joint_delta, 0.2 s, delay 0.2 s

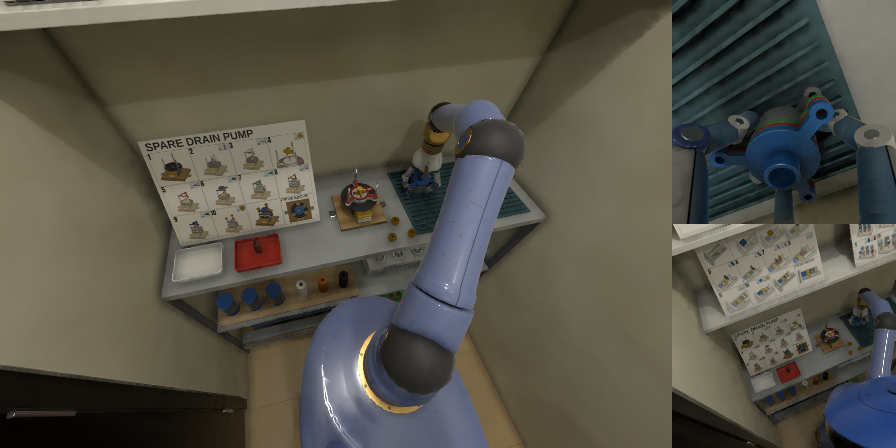R joints 37 51 19 71 -17 61 -49, 578 -256 26, 0 0 -100, 84 54 0, 54, tips 0 -35 147, 31 18 146, -31 18 146. Torso joints 511. Base. Head -11 55. Camera 11 138 675, 57 -11 -82, -18 -98 0

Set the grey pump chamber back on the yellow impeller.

R500497501499501504499483t500516495i479488492m521488492 B500500500
